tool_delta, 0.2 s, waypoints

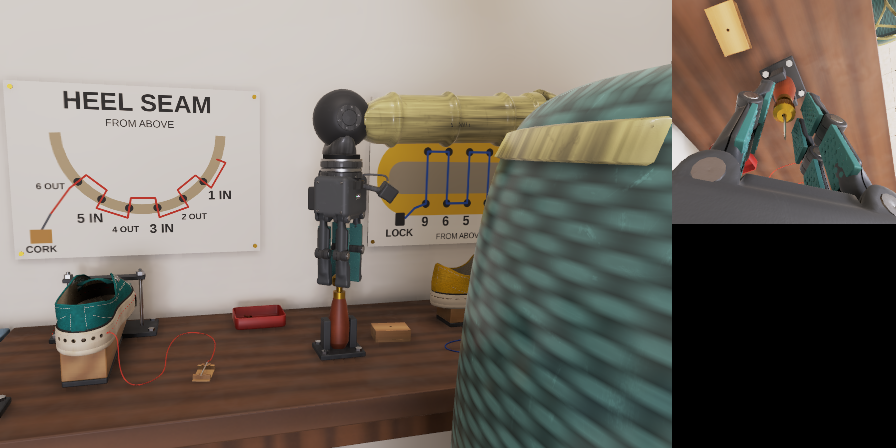R 9 185 793, 0 100 0, -42 0 -91, 31. Camera 315, 0 14 99, 100 -2 0

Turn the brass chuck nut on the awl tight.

R500500500501500477500
